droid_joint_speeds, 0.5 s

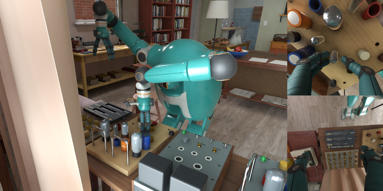R joints 19 128 37 110 133 -99 -46, 363 -299 322, 0 0 -100, 0 100 0, 126, tips 0 -75 146, 12 74 147, -12 74 147. L joints 119 54 -89 111 -86 79 -48, 461 86 64, 4 5 -100, -65 -76 -7, 28, tips 0 23 146, 12 -22 147, -12 -22 147. Torso joints 387. Base. Camera 1058 603 520, -70 -61 -36, -66 75 1

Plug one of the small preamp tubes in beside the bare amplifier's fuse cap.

[0.00, 0.00, 0.00, 0.00, 0.00, 0.00, 0.00, 0.00, 0.000, 0.000, 0.000, 0.000, 0.000, 0.000, 0.000, 0.000, 0.000, 0.00, 0.00, 0.00, 0.00, 0.00, 0.00, -0.01, 1.00, 0.000, -0.015, 0.000, 0.000, 0.017, 0.000, 0.000, 0.014, 0.000, 0.000, 0.000, 0.000, 0.000]
